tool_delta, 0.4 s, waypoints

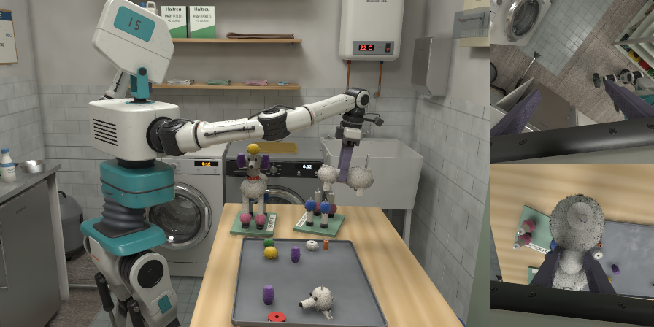R 320 401 1370, -13 99 1, -9 0 -100, 45. L -484 184 2041, 0 100 0, 68 0 -73, 128. Base. Camera 621, 0 25 97, 100 -1 0

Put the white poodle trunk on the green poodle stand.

R475454493494505446483 L500500500 B500500500
